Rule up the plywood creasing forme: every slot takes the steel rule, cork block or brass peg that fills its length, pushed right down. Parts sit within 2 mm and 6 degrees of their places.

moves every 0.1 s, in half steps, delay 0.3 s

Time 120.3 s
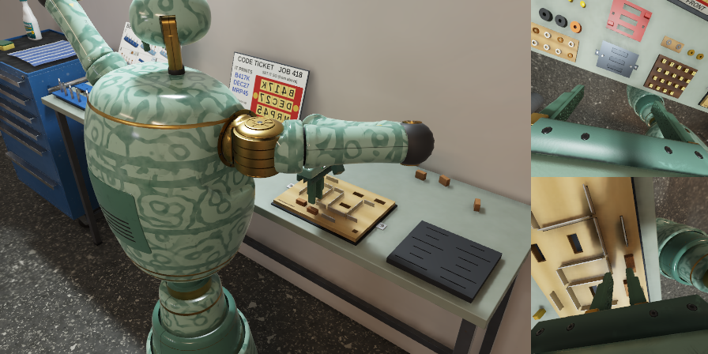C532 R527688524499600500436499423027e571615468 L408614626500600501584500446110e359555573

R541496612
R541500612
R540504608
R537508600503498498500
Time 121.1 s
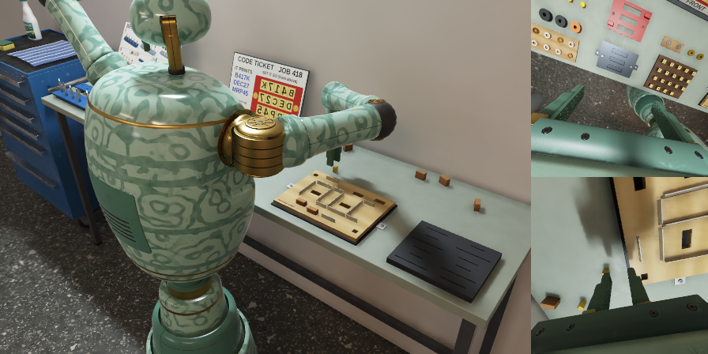C532 R544687573498600500437498422027e557618502 L408614626500600501584500446110e359555573

R501510502
hold
hold
hold
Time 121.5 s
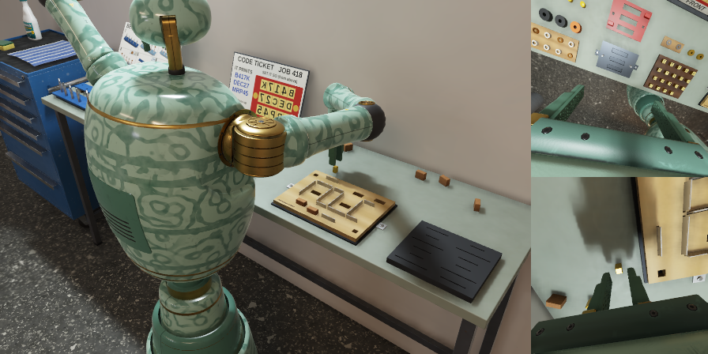C532 R545690577498600500437499422027e554620505 L408614626500600501584500446110e359555573

hold
hold
R500502497
hold
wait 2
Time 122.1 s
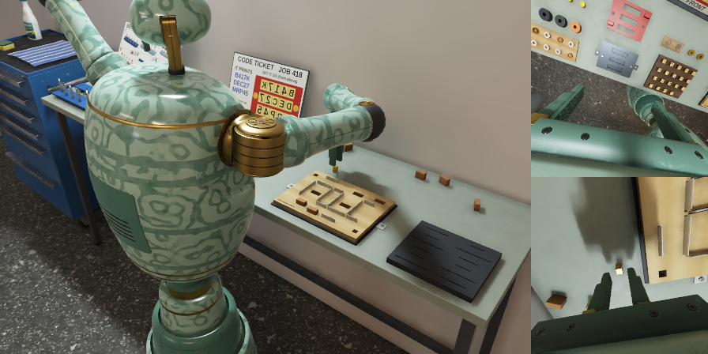C532 R546690577499600501437500422027e554620505 L408614626500600501584500446110e359555573

R500510500
R500522500500498500500
R500524500
R500518500
R499510498
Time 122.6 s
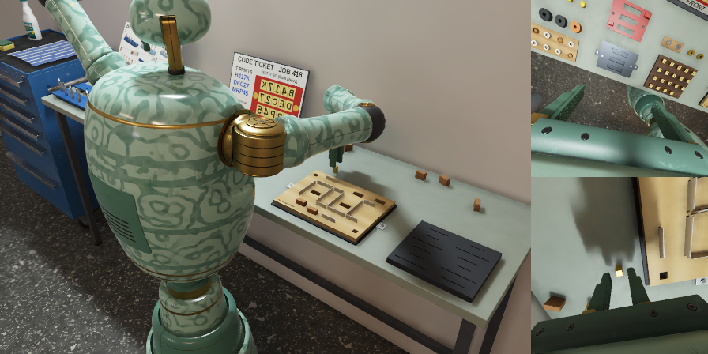C532 R546692576499600501437500422027e554621505 L408614626500600501584500446110e359555573

R499502498500500500473
hold
R500500500
hold
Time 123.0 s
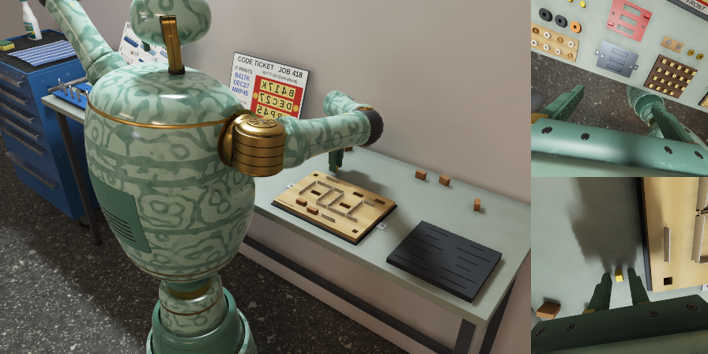C532 R546696576499600501438500422027e553624505 L408614626500600501584500446110e359555573

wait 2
R500496500
R500482500e503482500
R500468497
R501460484
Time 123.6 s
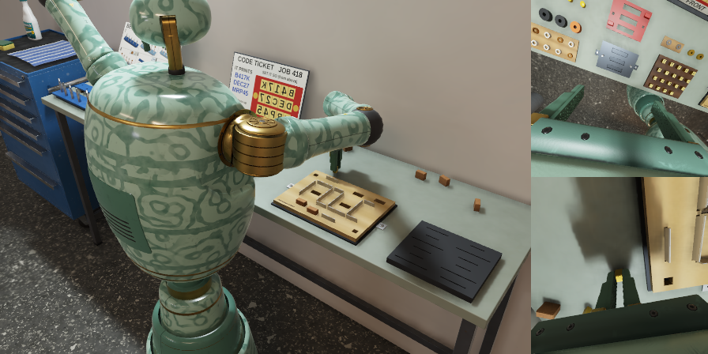C532 R546696576499600501438500422011e553624506 L408614626500600501584500446110e359555573

R501458469
R502462443
R504468416498502501500
R506476397
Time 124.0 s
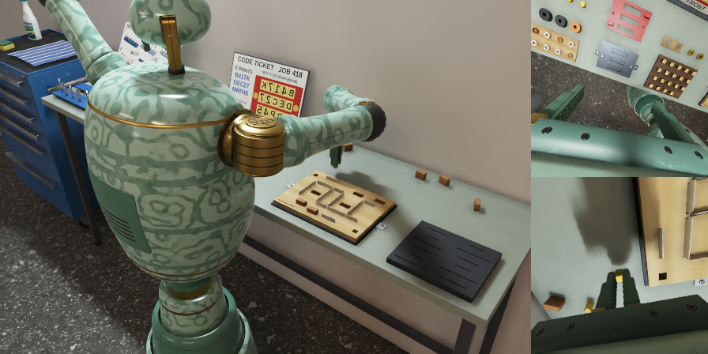C532 R546690575499600501438500422011e555619504 L408614626500600501584500446110e359555573

R508484385
R506492384
R506500384498502501500
R506500384
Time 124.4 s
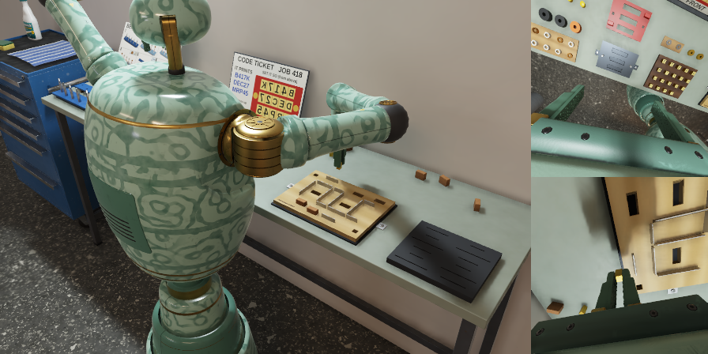C532 R547683556499600501437501422011e567613483 L408614626500600501584500446110e359555573

R506500384
R505502382
R506504384
R506506390498502501500
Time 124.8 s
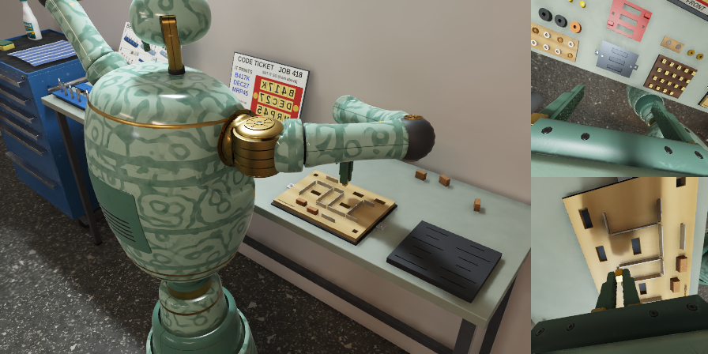C532 R549682530499600502436501423011e572612459 L408614626500600501584500446110e359555573

R505510395
R503516419
R501520446
R501522472497500500500
